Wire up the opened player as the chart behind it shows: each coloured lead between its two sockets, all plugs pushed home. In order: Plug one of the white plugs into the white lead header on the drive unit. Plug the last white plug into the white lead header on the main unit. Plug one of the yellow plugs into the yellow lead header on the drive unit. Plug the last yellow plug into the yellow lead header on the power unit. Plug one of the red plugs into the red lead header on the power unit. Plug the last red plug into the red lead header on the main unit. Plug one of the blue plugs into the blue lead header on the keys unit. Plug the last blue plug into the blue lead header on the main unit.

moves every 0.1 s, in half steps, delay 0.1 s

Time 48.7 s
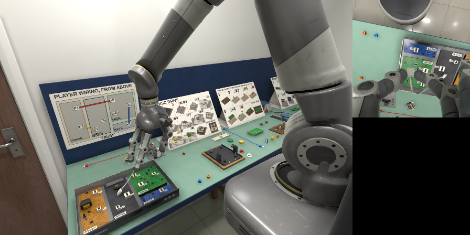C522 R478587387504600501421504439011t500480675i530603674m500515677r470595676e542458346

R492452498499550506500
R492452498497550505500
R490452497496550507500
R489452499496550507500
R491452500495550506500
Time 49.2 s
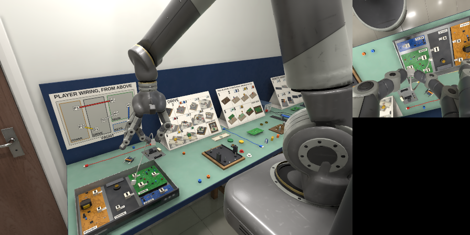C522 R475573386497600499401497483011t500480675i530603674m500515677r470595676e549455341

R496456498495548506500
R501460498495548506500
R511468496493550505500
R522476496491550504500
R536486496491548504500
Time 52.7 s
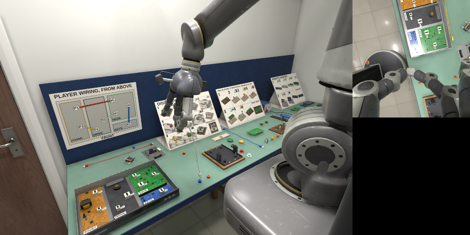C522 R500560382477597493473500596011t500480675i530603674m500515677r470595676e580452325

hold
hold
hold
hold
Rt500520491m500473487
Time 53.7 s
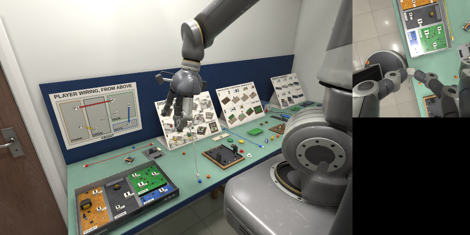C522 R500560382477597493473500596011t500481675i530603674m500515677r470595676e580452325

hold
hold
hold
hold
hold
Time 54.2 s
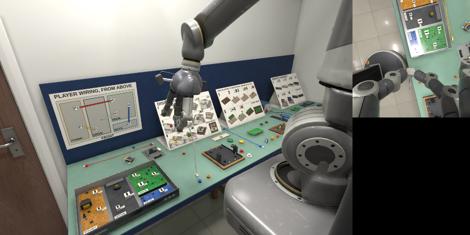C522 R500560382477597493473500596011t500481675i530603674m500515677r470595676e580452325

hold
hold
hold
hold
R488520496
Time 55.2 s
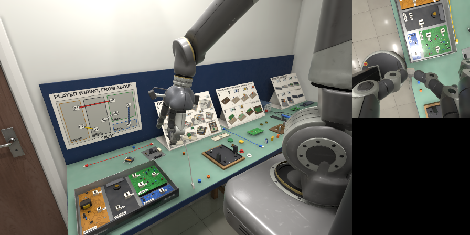C522 R493572380478597494472500596011t500481675i530602674m500515677r470595676e572451330

R466550496507492490500
R456550498509490487500
R442550500510488485500
R427548499511488483500
R422546499509488482500
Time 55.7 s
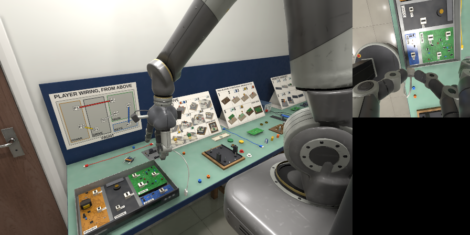C522 R481586380491600499463498593011t500481675i530602674m500515677r470595676e554454338

R421548496509486482500
R424550495509486482500
R423550493509486482500
R424550491509486482500
R427550490507488481500
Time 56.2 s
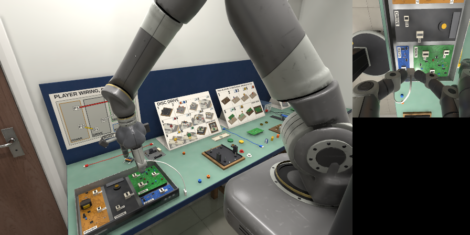C522 R460600379510599507451499587011t500481675i530602674m500515677r470595676e525465345

R439550492505490485500
R454552493504492491500
R469550495504494497500
R479548496
R486546497
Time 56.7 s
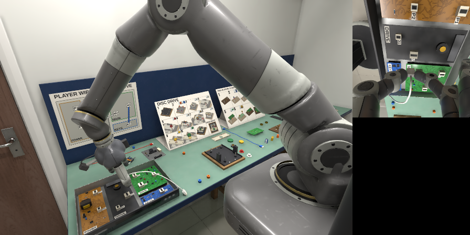C522 R446614377520597512445501583011t500481675i530602674m500516677r470595676e504481344

R489540499500500500500
R494524499
hold
hold
R502498501
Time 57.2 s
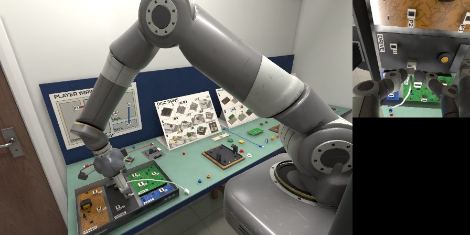C522 R444621376520597512444501583011t500481675i530602674m500515677r470595676e499487345

hold
hold
hold
R500500500501500503500
R499506497505498507500
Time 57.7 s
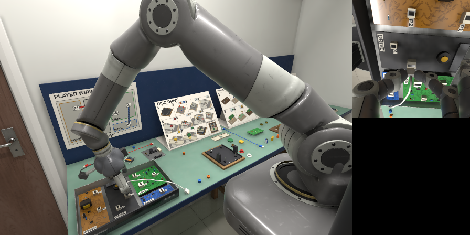C522 R444621377519597512445501583011t500481675i530602674m500516677r470595676e499487345

R498512495509494509500
R499512497507496508500
R503508504
R506506505500500500500
R504506504
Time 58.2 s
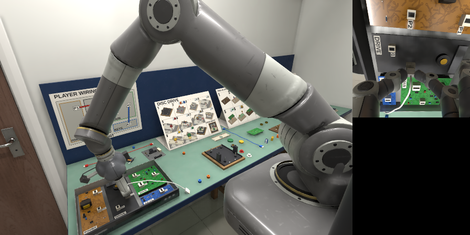C522 R444624377514598517443494582011t500481675i530602674m500516677r470595676e500485343

R502508501
R500508500
R500508500
R500510500
hold
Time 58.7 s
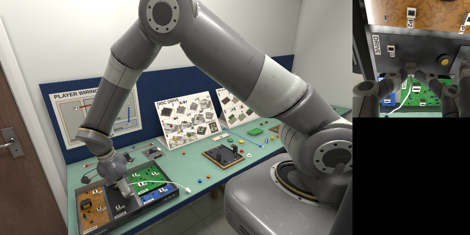C522 R445625377514598517443494582011t500481674i530602674m500516677r470595676e500486343

hold
hold
R502510501
R500514500
R500516500
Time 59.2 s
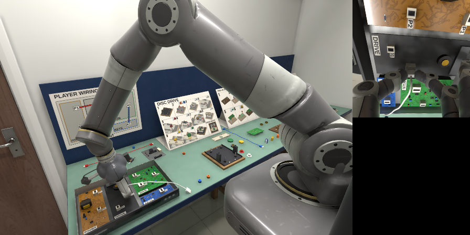C522 R445626377514598517443494582011t500481674i530602674m500516677r470595676e499486343

R502514501
R502512501
hold
hold
R500504500t500518493
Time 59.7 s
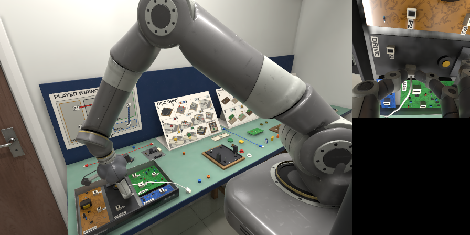C522 R445627377514598517443494582011t500481674i530602674m500516677r470595676e499487343

R500498500
R500498500
R500498500
hold
hold
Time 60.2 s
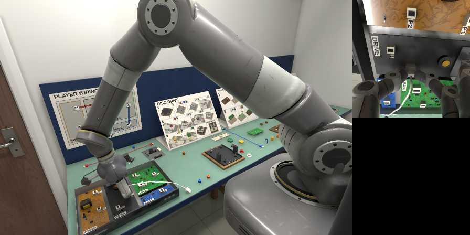C522 R445626377514598517443494582011t500481675i530602674m500516677r470595676e499487343

R500498500
Rt500514494i500504497m500478490
Rt500505498i500502499m500492497
Rt500499500i500501500m500501500
R500498500t500498500m500502500
R500498500t500497500m500503500
Ri500499500
Rt500498500i500504498m500503500r500505498
Ri500511493r500513494
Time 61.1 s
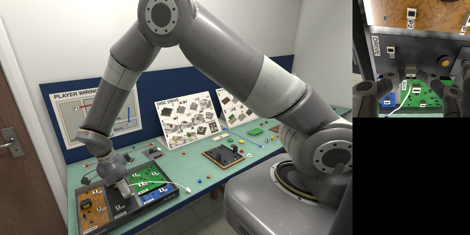C522 R444626377514598517443494582018t500478675i530602674m500519678r470595676e499486343

Ri500515490m500502500r500517491
Rt500499501i500510493r500516490
R500498500t500502501i500513489m500496500r500518486
Rt500503501
Rt500505500m500495500r500509493
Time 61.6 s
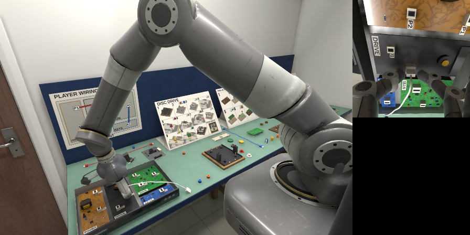C522 R444626377514598517443494582022t500476676i530617663m500521678r470616664e499486343

Rt500505500m500495500
Rt500501500m500499500
Rt500507497i500503498m500489496r500497503
Rt500515494i500499501m500478490r500493506
Rt500521490i500494505m500469484r500493506
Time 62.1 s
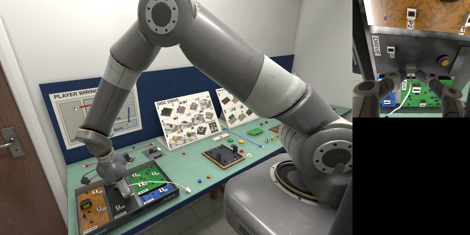C522 R444625377514598517443494582013t500480676i530622660m500517678r470624658e499486343

Rt500520491i500492506r500492506
Rt500520491i500491507r500492506
Ri500493505m500470485r500492506
Ri500492505r500492505
Ri500495503r500492505
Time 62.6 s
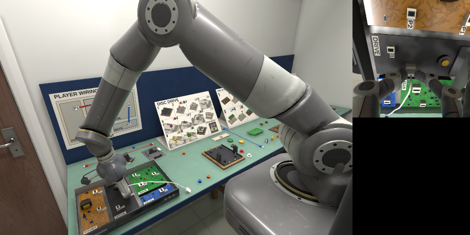C522 R444626377514598517443494582011t500481675i530611668m500516677r470612667e499486343

Ri500495503r500492505
Ri500494503r500492505
hold
R500504500
R500508500i500495502r500498501
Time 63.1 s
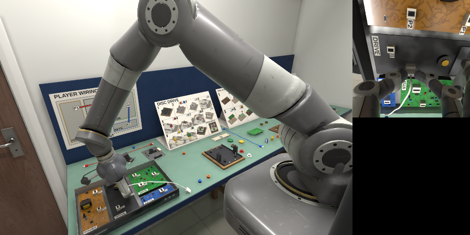C522 R444626377514598517443494582011t500481675i530601673m500516677r470600674e499486343

R500510500
R500512500i500495502
R502512501
R502512501
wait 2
R500506500
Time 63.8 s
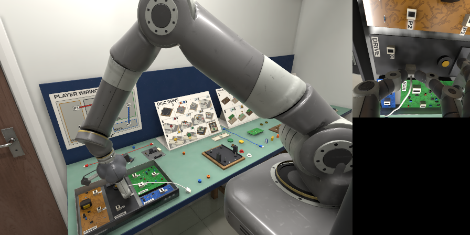C522 R444626377514598517443494582011t500481675i530595676m500516677r470599675e499487343

R500500500t500515494m500477490r500499500
R500500500t500505498m500492497
Rt500499500m500501500r500501500
Rt500498500m500502500r500501500
Rt500497500m500502500
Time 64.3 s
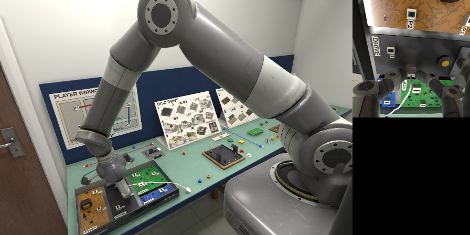C522 R444626377514598517443494582015t500480675i530595676m500518678r470599675e499487343

Rt500496500m500503500
R500500500t500494500i500514493m500505500r500512492
Rt500496500i500520489m500505500r500514491
Ri500519488r500516490
Ri500514489r500515489
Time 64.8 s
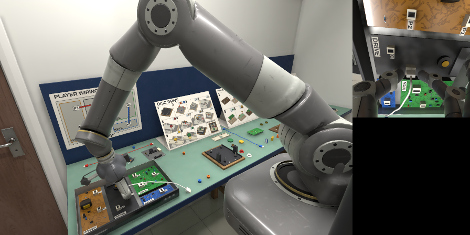C522 R444626377514598517443494582026t500474675i530610668m500523678r470610668e499487343

R500496500t500498500i500511491m500502500r500511491
R496482498r500507494
R494468495t500495500m500505500
R489454490t500493500i500502499m500507500
R484448487t500496500m500504500
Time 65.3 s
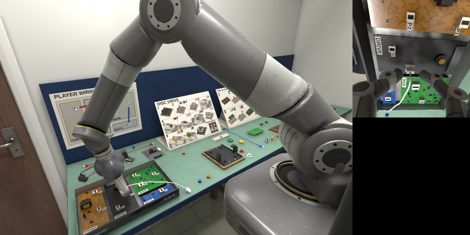C522 R443621376514598517443494582033t500471675i530624658m500527678r470624657e500485342

R481452488t500493500m500507500
R487464491
R493480496
R498494499
hold
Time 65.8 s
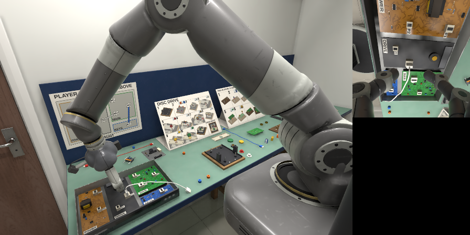C522 R440611373514598517443494582049t500463676i530624657m500535678r470624657e504481340

hold
R506492501498486495500
R512480504494472490500m500499500
R517470506489458486500t500503500i500499501m500494499r500498501
R523466507487448480500t500502500i500500499m500498500r500500499
R526464506484444479500t500505499i500499501m500493498r500499501
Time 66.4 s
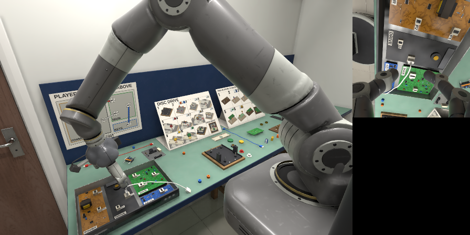C522 R442608374517597516427502569048t500463676i530624657m500534678r470623658e505480342

R528466507482444478500t500501500i500501499m500500501r500502499
R531472509481444479500t500503500i500502498m500496500r500500501
R533480510480444481500t500501501i500502498m500501501r500501499
R536488509479444480500t500503500m500496499r500499500
R539496511479444480500t500499500i500503497m500501500r500501499
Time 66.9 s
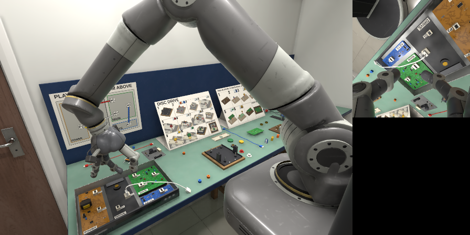C522 R450599376527595512405525519040t500467675i530622660m500530678r470624658e510477348

R541504512479446480500t500501500i500504496
R544506511476446481500i500503497m500501501
R544508511473446482500t500503499i500502498m500495499r500498502
R544508511473446482500t500502500i500503497m500499500r500499500
R544508511473446482500t500504499i500503497m500494498r500498502
